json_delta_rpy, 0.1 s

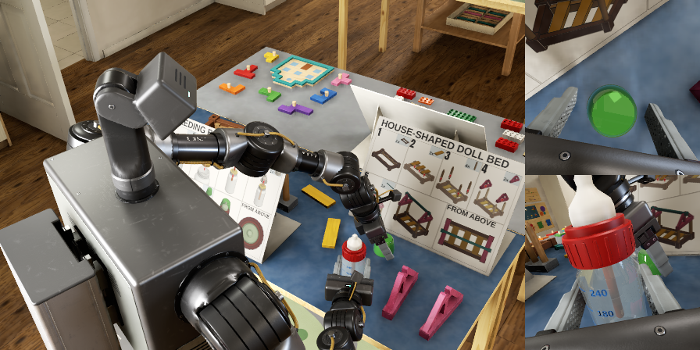R 564 17 74, 75 66 -5, 66 -75 0, 59. L 710 49 25, 35 -22 -91, -54 -84 -1, 80. Base. Camera -191 -753 1197, 43 66 -61, 81 -58 -6

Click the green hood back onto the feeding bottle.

{"right": {"grip": 0.41}, "left": {"position": {"x": 0.6, "y": 0.3, "z": 0.1}, "rotation": {"roll": -0.4, "pitch": -0.1, "yaw": 0.0}, "grip": 0.40}}
